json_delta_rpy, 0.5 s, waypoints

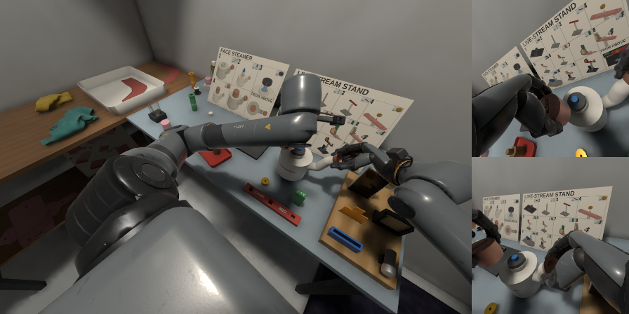R 559 34 961, -15 67 -73, 98 22 0, 26, tips 17 23 123, 25 65 125, 6 66 125, -14 61 121. L 513 188 996, 0 0 -100, -90 -44 0, 51, tips 17 -12 124, 27 -81 125, 6 -79 125, -14 -42 56. Base. Head 42 50. Camera 108 51 1357, 48 43 -76, 67 -74 0

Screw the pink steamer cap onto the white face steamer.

{"right": {"position": {"x": -0.3, "y": 0.4, "z": 1.4}, "rotation": {"roll": 0.0, "pitch": 0.1, "yaw": 0.1}, "grip": 0.11, "thumb": {"thumb_x": 2.9, "thumb_y": 16.3, "thumb_z": -3.3}, "index": {"index_x": -1.0, "index_y": -14.0, "index_z": -4.3}, "middle": {"middle_x": -1.0, "middle_y": -4.8, "middle_z": -2.1}, "ring": {"ring_x": -0.4, "ring_y": -0.1, "ring_z": 0.0}}, "left": {"position": {"x": 29.2, "y": -25.5, "z": 2.5}, "rotation": {"roll": -0.1, "pitch": -0.3, "yaw": 20.4}, "grip": 0.38, "thumb": {"thumb_x": 3.1, "thumb_y": -31.3, "thumb_z": -6.1}, "index": {"index_x": -1.0, "index_y": 15.7, "index_z": -2.1}, "middle": {"middle_x": 0.0, "middle_y": 16.2, "middle_z": -4.2}, "ring": {"ring_x": 0.1, "ring_y": 0.0, "ring_z": -0.1}}, "head": {"pan": -0.2, "tilt": -0.1}}
